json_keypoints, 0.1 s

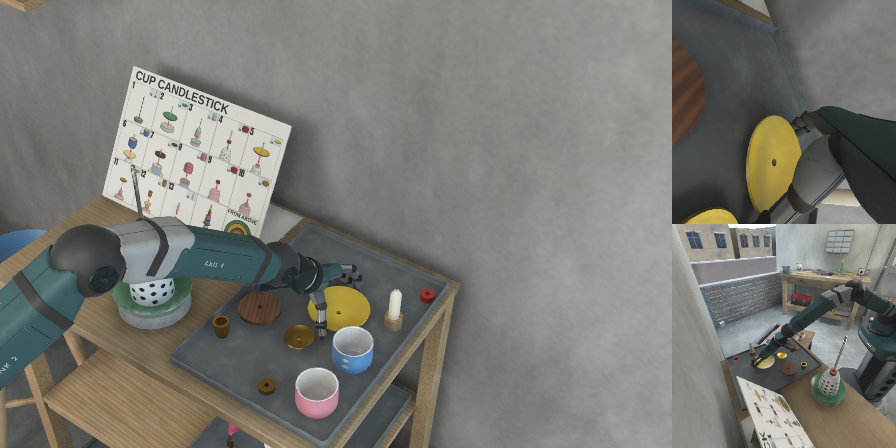R 776 206 20, 29 -26 -92, 73 68 3, 96, tips 15 -24 116, 21 117 117, 4 118 119. Base. Camera 332 -766 1121, 31 70 -64, 92 -38 3
{"arm": {"points": [741.5, 237.4, 129.9, 733.7, 166.1, 17.6, 818.5, 245.1, 21.5], "thumb": [14.9, -24.2, 116.3], "index": [21.1, 117.0, 117.3], "middle": [4.2, 118.1, 118.5]}, "base": [0.0, 0.0, 0.000]}

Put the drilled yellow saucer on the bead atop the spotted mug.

{"arm": {"points": [741.3, 237.5, 126.9, 733.7, 166.2, 14.5, 818.5, 245.3, 18.5], "thumb": [15.0, -24.0, 116.4], "index": [21.1, 117.8, 117.6], "middle": [4.2, 118.3, 118.7]}}
